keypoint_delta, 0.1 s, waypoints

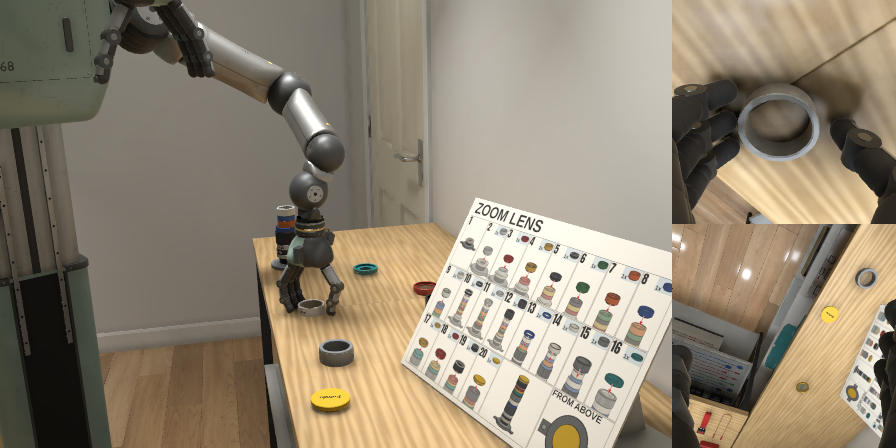R -256 14 1002, 0 100 0, 77 0 64, 126, tips 0 -75 145, 23 74 147, 0 74 147, -23 74 147. L -70 494 1327, -2 100 1, 87 3 -49, 65, tips 0 42 145, 23 -39 147, 0 -41 147, -23 -39 147. Base. Camera 1363, -1 24 97, 100 5 0

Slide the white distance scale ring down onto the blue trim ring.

R500500500500500500500500500 L500501501492499504508499495t500491499i500503499m500502500r500503499 B499500500
